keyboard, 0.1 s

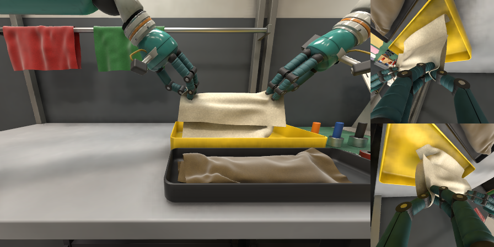R 231 -4 343, -60 73 33, -71 -30 -63, 0, tips 0 -3 145, 12 4 148, -12 4 147. L 10 -6 344, 61 73 32, -70 30 65, 0, tips 0 5 145, 12 -3 147, -12 -4 147. Base. Head 0 13. Camera 134, 0 22 98, 100 0 0

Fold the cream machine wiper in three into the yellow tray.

R> f5 w4 i3 L> f4 w4 i3
